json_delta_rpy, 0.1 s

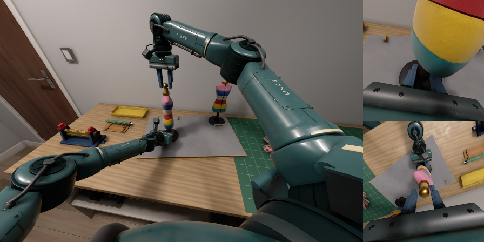R 599 -221 322, 0 0 -100, 72 69 0, 33. L 600 -219 39, 57 -67 -47, -76 -65 0, 31. Base. Head -28 38. Camera 106 -40 524, 70 -37 -61, -47 -89 0

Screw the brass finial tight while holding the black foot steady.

{"right": {"rotation": {"roll": -0.1, "pitch": 0.0, "yaw": 11.9}}, "left": {"grip": 0.19}}
